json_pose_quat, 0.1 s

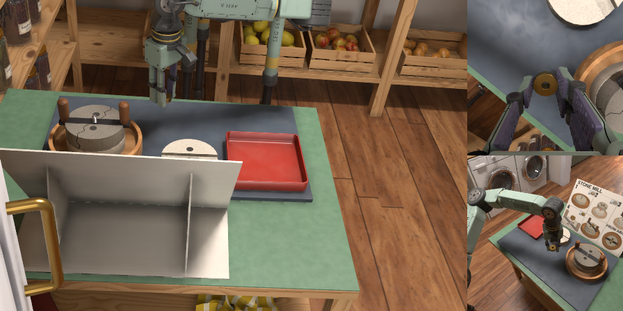R 664 -93 121, 0 0 -100, 86 -51 0, 31. Camera 1773 158 886, -77 -5 -64, -14 99 10
{"arm": {"position": [0.664, -0.093, 0.121], "rotation": [0.002, 0.870, 0.493, 0.001], "gripper": 0.031}}

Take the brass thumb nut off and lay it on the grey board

{"arm": {"position": [0.661, -0.089, 0.073], "rotation": [-0.003, 0.891, 0.454, 0.001], "gripper": 0.020}}
